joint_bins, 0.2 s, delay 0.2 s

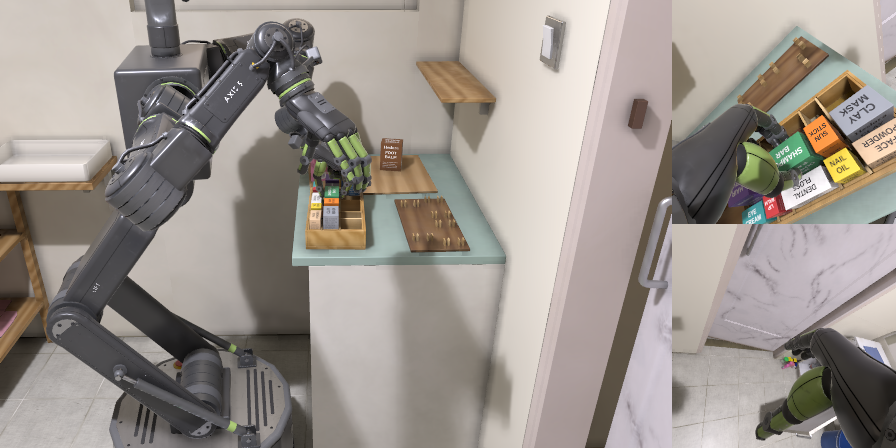R joints 142 96 -101 130 75 -111 62, 319 -444 343, 0 -1 -100, 79 -62 0, 96, tips 15 -12 123, 21 106 124, 4 106 125, -13 107 122, -28 104 102. L joints 101 24 -123 129 41 -70 109, 390 53 90, -1 3 -100, -98 18 2, 32, tips 17 -23 124, 21 -70 125, 5 -70 126, -10 -40 66, -22 -39 59. Torso joints 407. Base. Camera 187 -1338 708, 13 88 -45, 99 -15 0

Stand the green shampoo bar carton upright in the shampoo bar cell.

128 128 128 128 128 128 128 255 128 128 128 128 128 128 128 128 128 128 128 128 128 128 128 128 128 128 128 128 128 128 49 126 135 130 129 125 129 127 124 128 128 128 128 128 128 128 128 128 128 128
